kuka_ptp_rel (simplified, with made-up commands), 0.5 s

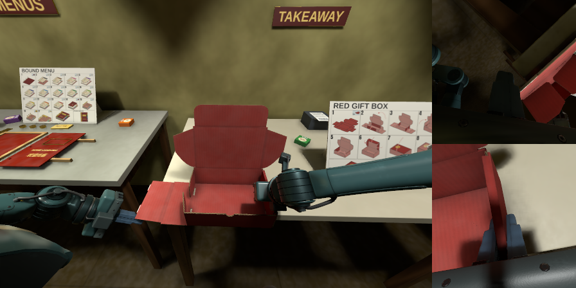R joints 108 20 -123 115 -126 56 -83, 475 -32 39, 55 14 -82, 26 -97 1, 9. L joints 54 105 -94 123 -36 27 -159, 308 329 -5, 40 -63 -66, 66 -30 69, 0. Torso joints 306. Base. Head 17 34. Camera 115 26 453, 79 24 -56, 29 -96 0

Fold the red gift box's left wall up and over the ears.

R: PTP_REL {A1 -0.02, A2 -0.03, A3 0.00, A4 -0.07, A5 0.03, A6 -0.02, A7 -0.04}
R: GRIP(4.3)
L: PTP_REL {A1 1.11, A2 -3.13, A3 13.85, A4 -3.81, A5 -6.36, A6 11.95, A7 8.63}
L: GRIP(11.0)
